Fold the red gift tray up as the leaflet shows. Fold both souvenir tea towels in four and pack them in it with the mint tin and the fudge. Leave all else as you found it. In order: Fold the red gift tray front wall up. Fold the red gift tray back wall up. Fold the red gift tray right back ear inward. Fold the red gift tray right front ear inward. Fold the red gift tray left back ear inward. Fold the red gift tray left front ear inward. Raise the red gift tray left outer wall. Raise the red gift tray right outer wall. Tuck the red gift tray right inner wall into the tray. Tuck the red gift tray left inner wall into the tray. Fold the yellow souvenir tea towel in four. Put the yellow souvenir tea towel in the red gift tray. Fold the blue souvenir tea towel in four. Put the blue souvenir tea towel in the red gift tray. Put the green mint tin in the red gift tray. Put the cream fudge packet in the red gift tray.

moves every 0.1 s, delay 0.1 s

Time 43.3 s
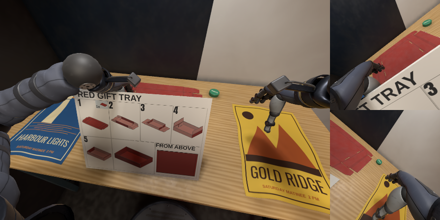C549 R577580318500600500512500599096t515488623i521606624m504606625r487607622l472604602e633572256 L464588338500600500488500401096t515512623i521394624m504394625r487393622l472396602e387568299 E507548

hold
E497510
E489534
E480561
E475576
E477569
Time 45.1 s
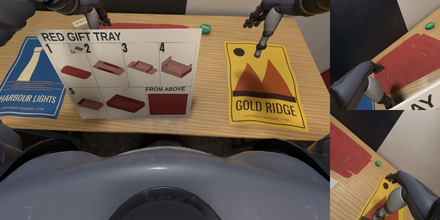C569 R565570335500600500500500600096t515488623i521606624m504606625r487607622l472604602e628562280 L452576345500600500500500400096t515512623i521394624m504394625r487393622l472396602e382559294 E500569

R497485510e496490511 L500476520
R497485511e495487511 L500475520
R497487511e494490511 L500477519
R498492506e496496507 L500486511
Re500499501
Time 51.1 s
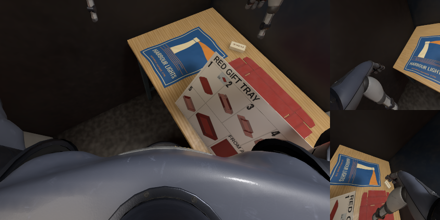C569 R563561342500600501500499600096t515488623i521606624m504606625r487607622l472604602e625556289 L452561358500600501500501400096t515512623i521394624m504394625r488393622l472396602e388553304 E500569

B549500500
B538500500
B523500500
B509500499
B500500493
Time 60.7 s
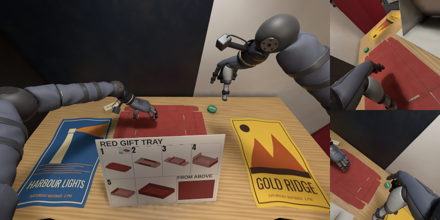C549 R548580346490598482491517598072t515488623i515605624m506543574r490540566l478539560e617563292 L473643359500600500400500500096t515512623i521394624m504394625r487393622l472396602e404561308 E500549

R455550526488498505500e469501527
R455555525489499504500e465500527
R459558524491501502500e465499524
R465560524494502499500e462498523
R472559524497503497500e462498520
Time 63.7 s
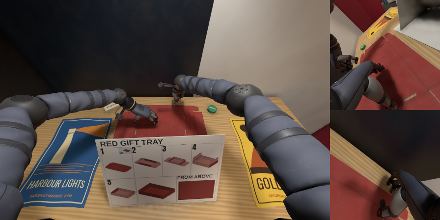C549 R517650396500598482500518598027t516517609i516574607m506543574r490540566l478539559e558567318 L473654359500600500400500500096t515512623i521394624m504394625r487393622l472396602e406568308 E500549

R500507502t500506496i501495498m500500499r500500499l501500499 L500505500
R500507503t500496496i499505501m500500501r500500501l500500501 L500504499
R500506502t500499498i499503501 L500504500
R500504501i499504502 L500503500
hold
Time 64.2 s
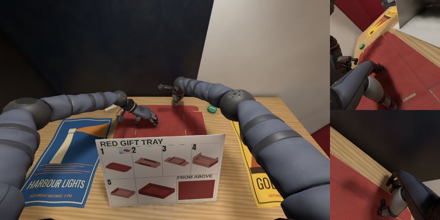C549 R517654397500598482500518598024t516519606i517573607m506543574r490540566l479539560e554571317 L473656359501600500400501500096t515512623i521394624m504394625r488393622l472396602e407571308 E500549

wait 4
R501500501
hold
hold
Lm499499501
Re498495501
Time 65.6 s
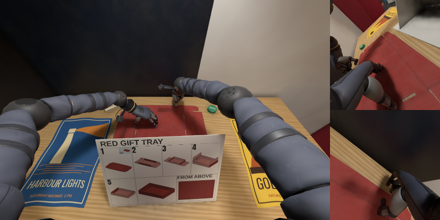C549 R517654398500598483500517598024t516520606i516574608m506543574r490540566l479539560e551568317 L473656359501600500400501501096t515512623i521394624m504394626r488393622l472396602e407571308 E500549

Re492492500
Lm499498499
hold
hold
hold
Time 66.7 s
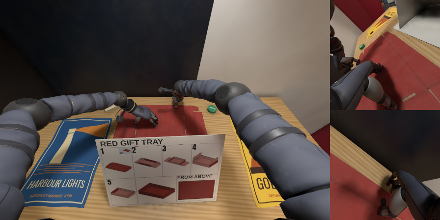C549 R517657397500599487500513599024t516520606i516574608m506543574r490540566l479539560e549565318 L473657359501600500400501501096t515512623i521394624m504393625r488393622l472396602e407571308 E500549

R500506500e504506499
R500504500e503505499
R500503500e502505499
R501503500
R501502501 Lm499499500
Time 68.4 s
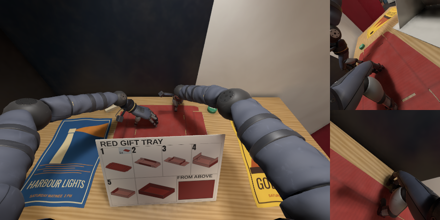C549 R517661397500599489500511599024t516520606i516574608m506543574r490540566l479539560e551570317 L473657359501600500400501500096t515512623i521394624m504393625r488393622l472396602e407571308 E500549

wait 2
R500501499
Re503502500
R500502499
R500502499
R500502499500500500500
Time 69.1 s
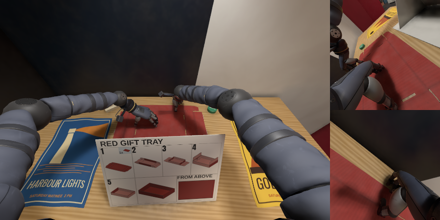C549 R517661397500599489501511599024t516520606i516574607m506543574r490540566l479539560e552570317 L473657359501600500400501500096t515512623i521394624m504394625r488393622l472396602e407571308 E500549

hold
hold
R500502498i500501500e505503499
R500502497e507503499 Lm500500501
R501502496e506500500
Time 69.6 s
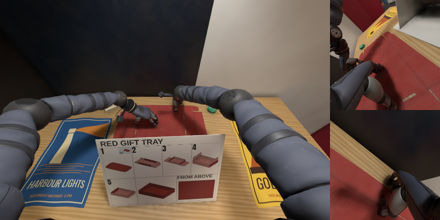C549 R517661396500599490501510599024t516520606i516574607m506543574r490540566l479539560e553571317 L473657359501600500400501500096t515512623i521394624m504393625r488393622l472396602e407571308 E500549

R500501496e505499500
R500501497e505500500
R500501497i500499501e505501500
R500501497e505501500
R500502497e505502499
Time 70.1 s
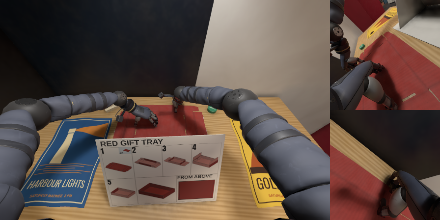C549 R517661395500599490501510599025t516520606i516576608m506543574r490540566l479539560e557571317 L473656359501600500400501500096t515512623i521394624m504394626r487393622l472396602e407571308 E500549

Ri500497500 Lm499500500
hold
hold
R500501498i500496500 Lm499500500
R500499498
R500498499e505502499 Lm499500500
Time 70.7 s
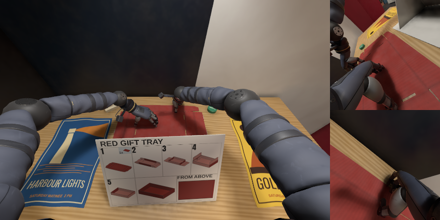C549 R518661394500599490501510599025t516520606i516576608m506543574r490540566l479539560e558571317 L473656359501600500400501501096t515512623i521394624m504393625r488393622l472396602e407571308 E500549

R499497499i500496499e505501499
R499496499e504500500
R499495499e506499499
R501496499i500499499e506500500 Lm498501500
R501496499i500502500e506499500
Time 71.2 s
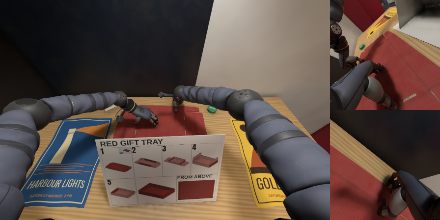C549 R517659394500599489501511599023t516520606i517572607m506543574r490540566l479539560e560571317 L473657359501600500400501501096t515512623i521394624m504393625r487393622l472396602e407571308 E500549

R500496499
R500496500
R500498500 Lm499501501
hold
Lm500502501
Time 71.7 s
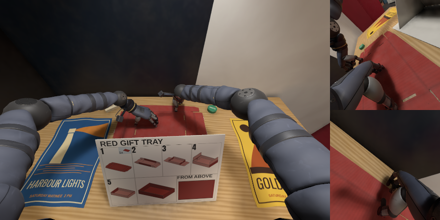C549 R517657393500599489500511599024t516520606i517574607m506543574r490540566l479539560e562570317 L473656359501600500400501501096t515512623i521394624m503393625r488393622l472396602e407571308 E500549

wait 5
R499501500
hold
Lm500502501
hold
L501500500
R500499499498500500500 L503497499m499503500
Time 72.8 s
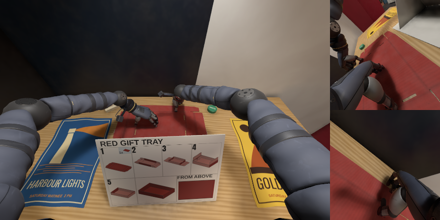C549 R517657393500599489501511599024t516520606i517574607m506543574r490540566l479539560e562570317 L473656359501600500400501501096t515512623i521394624m504393625r488393622l472396602e407571308 E500549

R500498498497500500500 L505494499
R500498499497500500500 L506492499m500500499
R500498499497501500500 L510493497m501498500e504490504
R499499498 L518495494500500501500
R499499498498500500500 L524497492500501501500
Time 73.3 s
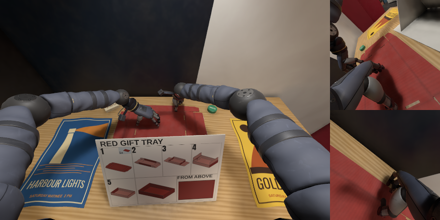C549 R517657392500599484501516599024t516520606i517574607m506543574r490540566l479539560e561570317 L479653357500600500400500500096t515512623i521394624m504394625r487393622l472396602e409567309 E500549

R500499499497500500500 L526498491500501501500
R499498499497501500500 L525498492500501501500
R499498498497501500500 L525498492500501501500
R499498499498500500500 L519499493
hold
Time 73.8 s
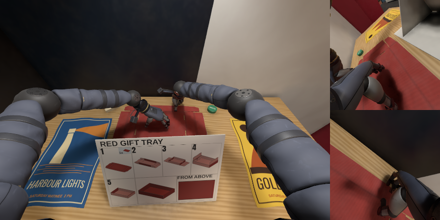C549 R517656391500598480502520598024t516520606i517574607m506543574r490540566l479539560e560571317 L491652353498600500400498502096t515512623i521394624m504394626r488393622l472396602e415566312 E500549

R500500500 L502500500
hold
hold
B503500500
B510500500
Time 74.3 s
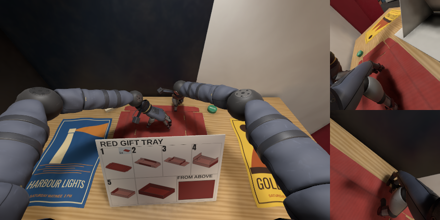C549 R517656391500598479502521598024t516520606i517574607m506543574r490540566l479539560e559571317 L492652353498600500400498502096t515512623i521394624m504394626r488393622l472396602e416566313 E500549

B516500500
L500502502500500501500 B513500500
hold
hold
L500496495
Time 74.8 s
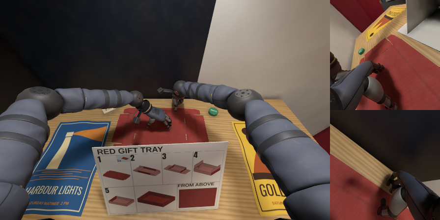C550 R517657390500598479502521598024t516520606i517574607m506543574r490540566l479539560e559571315 L492653352497600499400497502096t515512623i521394624m504394626r487393622l472396602e416565311 E500549

hold
hold
hold
hold
hold
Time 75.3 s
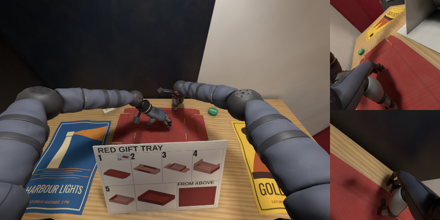C549 R517656391500598479502521598024t516520606i517574607m506543574r490540566l479539560e559571316 L492653353497600500400497502096t515512623i521394624m504394626r487393622l472396602e416565312 E500549

hold
hold
R500502500 L500504501
R500503500 L500507500
R500503499 L501508499
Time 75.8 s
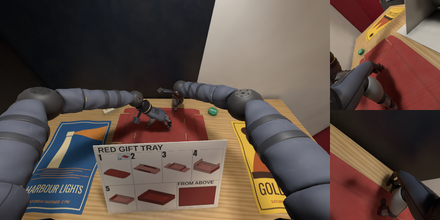C549 R517656391500598479502521598024t516520606i517574607m506543574r490540566l479539560e559571317 L492654353497600500400497502096t515512623i521394624m504394626r487393622l472396602e416566313 E500549

R500502499 L501507499
R500502499 L500505500
R500503499 L500504501
R500503499 L499504500
R500503500 L499505500m499499500
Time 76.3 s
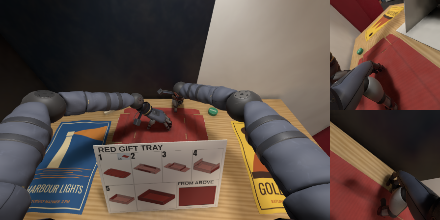C549 R517658391500598480502520598024t516520606i517574607m506543574r490540566l479539560e559572317 L492656353498600500400498502096t515512623i521394624m505394625r487393622l472396602e417568313 E500549

R500504500 L500506500
R500504500 L500507500m498499500
hold
L499507499
hold
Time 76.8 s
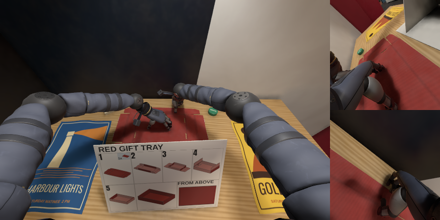C549 R517659391500598480502520598024t516520606i517574607m506543574r490540566l479539560e559573317 L492656354499600501400499502096t515512623i521394624m505394624r487393622l472396602e417569313 E500549

Lm498499501
Lm498499502
Lm497499502
Lm497498502
hold
R501501502
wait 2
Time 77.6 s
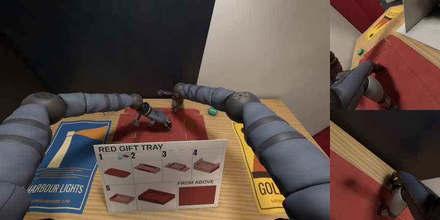C549 R517659391500598480502520598024t516520606i517574607m506543574r490540566l479539560e559573317 L492656353500600501400500502096t515512623i521394624m504394626r488393622l472396602e416570313 E500549

hold
R500503500 Lm497497500
R500504500
R500505500
R501504500 L500507501
R501503499
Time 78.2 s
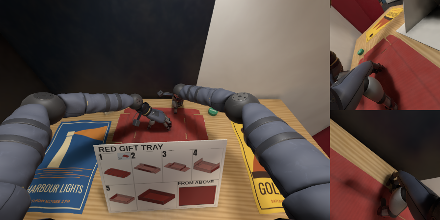C549 R517660391500598480502520598024t516520606i517574607m506543574r490540566l479539560e559574317 L492656353500600501400500502096t515512623i521394624m504394625r488393622l472396602e416570313 E500549

R501502498
R500502497
R500502497
R500502496
R501502496 Lm497497500
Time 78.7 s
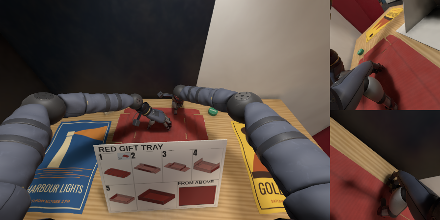C549 R517660389500598480502520598025t516520606i516576608m506543574r490540566l479539560e560573317 L492656353500600501400500503096t515512623i521394624m504394625r488393622l472396602e416570313 E500549

R501502496i500497500
R501501497i500495500
R501500498
R500500498i500493499
R500499498i500492498
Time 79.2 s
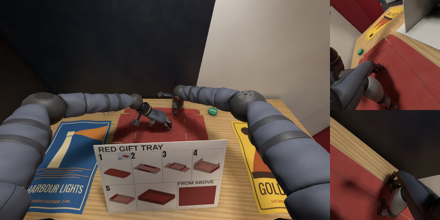C549 R517659388500598480502520598026t516520606i516579609m506543574r490540566l479539560e562572317 L492656353500600500400500503096t515512623i521394624m504392625r487393622l472396602e416570312 E500549

R500498498i501491497
R500497498i501490497 Lm497500501
R500496498i501490497
R499495498i501490497 Lm497502501
R499495498i500498499
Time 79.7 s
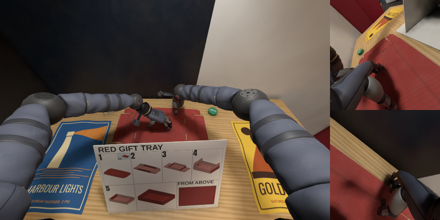C549 R517658387500598479502521598022t516520606i517570607m506543574r490540566l479539560e563570317 L492657353500600501400500503096t515512623i521394624m504391625r487393622l472396602e416570312 E500549

R500496499i499504501 Lm498503502
R501497499
Ri499504501 Lm499504502
hold
Lm499504502
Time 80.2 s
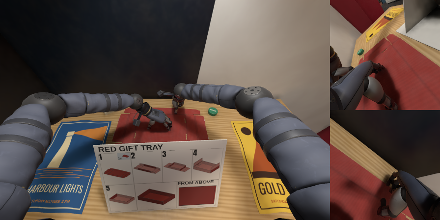C549 R517656386500598480502520598024t516520606i516574607m506543574r490540566l479539560e565568317 L492656354500600501400500502096t515512623i521394624m504391625r488393622l472396602e416570313 E500549

Lm499505502
hold
Lm498506501
R501499500t499492506i499509507
R503497499502500500500t499488513i498516517
R506496499503500500500t499479517i499524516 Lm499506502
R507496498503501500500t499476512i500520509e509490501
R506495498503501500500t500480505 Lm499507502
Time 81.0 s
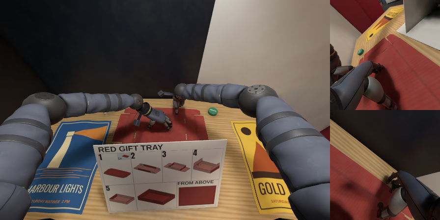C549 R518654386500598482502518598044t515508619i514591623m506543574r490540566l479539560e568567317 L493656353500600501400500503096t515512623i521394624m504392625r488393622l472396602e416570313 E500549

R505495498503500500500i501507499
R506496498502500500500
R507495499502500500500 Lm499508502
R506495498503500500500t500499500
R506496498503500500500
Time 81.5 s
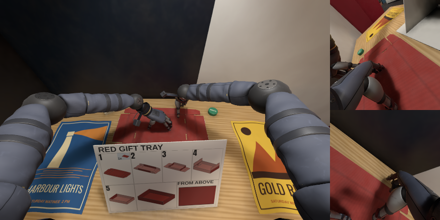C549 R521652384500599487503513599071t515489623i516605624m506543574r490540566l479539560e573562317 L493657353500600501400500502096t515512623i521394624m504392625r487393622l472396602e417570313 E500549

R506496498503500500500
R506495499503500500500
R504498499502500500500 Lm499508502
R502503499 Lm499509502
R501507500
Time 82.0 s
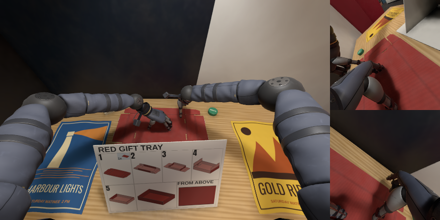C549 R524649383500600493503507600072t515488623i516606624m506543574r490540566l479539560e578560316 L493657354500600501400500502096t515512623i521394624m504393625r488393622l472396602e416570313 E500549

R500507500
R500507500
R500507500
R500506501
Lm499510502
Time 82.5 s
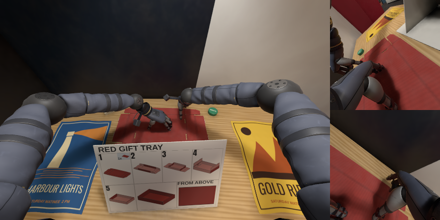C549 R524652383500600493503507600072t515488623i516606624m506543574r490540566l479539560e577562316 L493657353500600501400500502096t515512623i521394624m504393625r488393622l472396602e416570313 E500549

hold
hold
R500503500
R500506500
R500508500
R500507501e496501501
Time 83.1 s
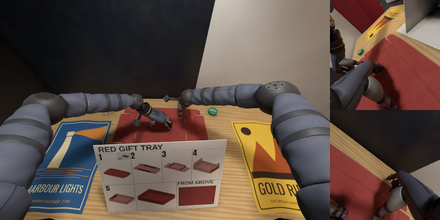C549 R524654383500600493503507600072t515488623i516606624m506543574r490540566l479539560e577563316 L493657354500600501400500502096t515512623i521394624m504393625r487393622l472396602e416570313 E500549

R500505501
R500504500
R499504499 Lm499510502
R500503500
hold
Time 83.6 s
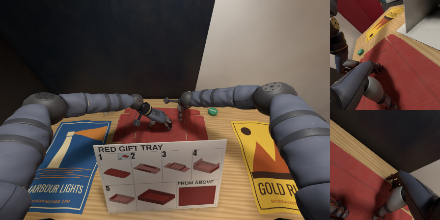C549 R525657382500600493503507600072t515488623i516606624m506543574r490540566l479539560e576564316 L493657353500600501400500502096t515512623i521394624m504393625r487393622l472396602e417570313 E500549

Lm499511502
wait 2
R499501498
R499501496
R500501496
R500501497499500500500
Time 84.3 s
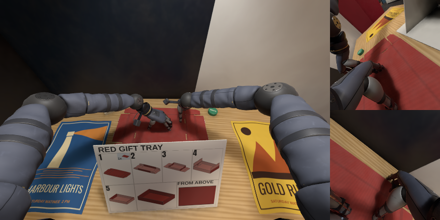C549 R524657381500600493503507600072t515488623i516606624m506543574r490540566l479539560e577564316 L493657353500600501400500502096t515512623i521394624m504393625r488393622l472396602e417570313 E500549

R500499499495500500500
R500497502491500500500
R499495503488500500500i499497501
R499495503488500500500i499496501
R500495504488500500500
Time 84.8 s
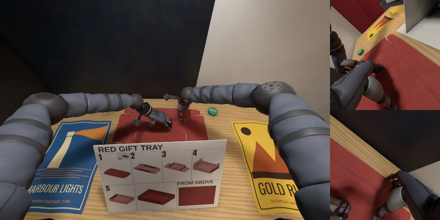C549 R524655381499598478503522597073t516488623i515607623m506543574r490540566l479539560e574564317 L493657353500600501400500502096t515512623i521394624m504393625r488393622l472396602e417570313 E500549

R500496504489500500500i500496502
R499498502493500500500
R500500500497500500500
R500501500
hold
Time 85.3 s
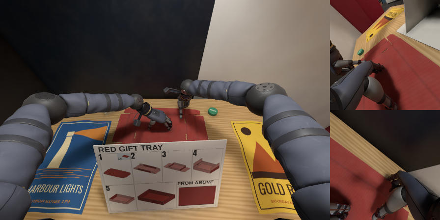C549 R524653381499595468503532595071t515488623i515604624m506543574r490540566l479539560e571565317 L493657353500600501400500503096t515512623i521394624m504393625r488393622l472396602e417570313 E500549

Rt499504501i500495501
R499500503t499512501i500488501
R498498505i500488500 Lm499511502
R497497506t500511500i501500500 L497507500
R496496506t501509495i501504500
R496497506502500500500t500512488 L496508500
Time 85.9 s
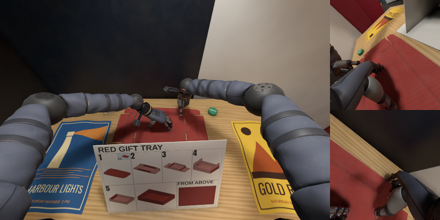C549 R524652382499595467503533594054t515500624i515595625m506543574r490540566l479539560e570565317 L493657353500600501400500503096t515512623i521394624m504394625r487393622l472396602e416570312 E500549

R497500506504500500500t501512483
R497502505505500500500t501509486
R497503505505500500500t500505497i500496501 L497508500
R497503505505500500500t500508502i500481503m500500498r500500498l500500498 L497509500
R497503505505500500500t500503498i499494500m501500500r500500501l501500500e498496501
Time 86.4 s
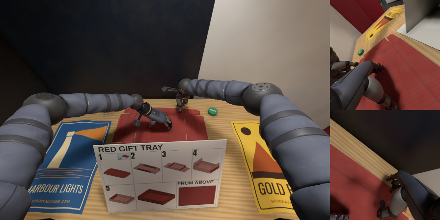C549 R522652385499597474503526597041t516516608i515601625m506543574r490540566l479539560e569565317 L493657353500600501400500502096t515512623i521394624m504394625r488393622l472396602e417570313 E500549

R497502505505500500500t500500496i499492496m500500501r500500501
R497502505505500500500i500498493m500500501r500500501l500500501
R497503505505500500500t500500499i500492487
R497503505505500500500i501490484e500504500 L497510500m499509502
R497503505504500500500i501490487e501507499
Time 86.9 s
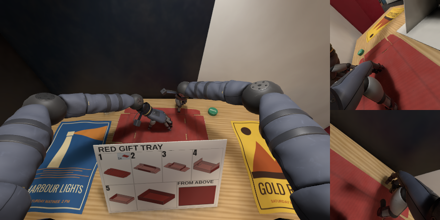C549 R521653388499599483503517599031t516518606i515585620m506543574r490540566l479539560e568564318 L493657354500600501400500502096t515512623i521394624m504395625r488393622l472396602e417570313 E500549

R498503505504500500500t501506499i501495501m500500499r500500499l501500499e501505499
R498503505505500500500t501516496i501488501m500500497r500500497l501500497e502505499
R497503505505500500500t500501500i501497498m500500501r500501500l501500500e499502500 Lm499508503
R497503505505500500500t500504499i502489491m500500499r500500499l500500499e497501501 L497511500m499507503
R497502505505500500500t500491502i500504497m500500502r500500502l500500502e499502500
